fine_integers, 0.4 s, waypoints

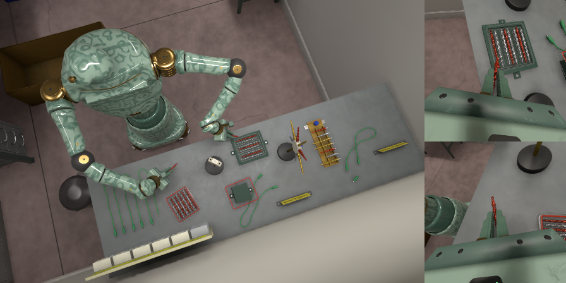R 497 89 77, -33 57 -75, 86 50 0, 7. L 413 460 85, 25 54 -80, 92 -40 1, 9. Base. Camera 670 262 1463, -18 6 -98, 30 95 1
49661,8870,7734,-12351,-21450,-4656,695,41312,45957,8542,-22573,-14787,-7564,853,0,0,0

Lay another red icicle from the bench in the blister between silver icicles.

49682,8861,7765,-12435,-21456,-4608,524,42625,54565,8482,-20527,-16606,-7134,655,-1,-2,2
